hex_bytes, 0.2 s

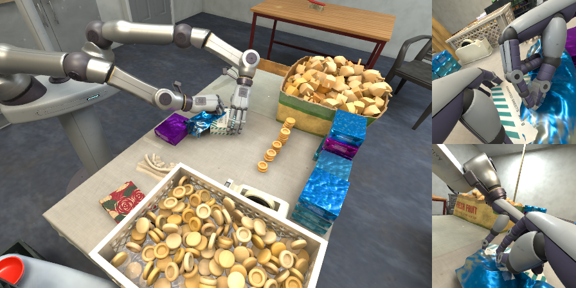R 38 596 804, 49 76 42, 87 -46 -17, 0, tips 17 47 135, 23 58 137, 6 33 80, -11 28 70. L 90 629 780, -17 99 -4, 6 5 100, 106, tips 17 19 131, 29 -124 132, 6 -121 134, -18 -118 133. Camera 657, 3 70 71, 100 -4 0

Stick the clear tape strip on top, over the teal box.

800800800800800800FFF80080080080080D80780080080080080080080080080080080080000080080080080080080080080380C800800800
